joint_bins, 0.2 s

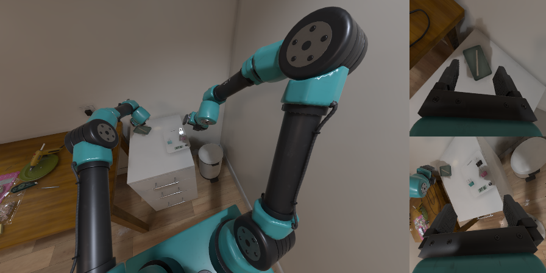R joints 0 20 119 111 -7 89, 556 -198 990, 61 16 -78, -34 -83 -44, 94. L joints -9 70 50 106 -38 78, 896 105 844, 68 27 -68, 40 -91 3, 69. Camera 41 -32 1499, 60 -27 -75, -41 -91 0

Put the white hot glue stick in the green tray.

128 128 128 128 128 128 255 126 121 138 128 126 126 255
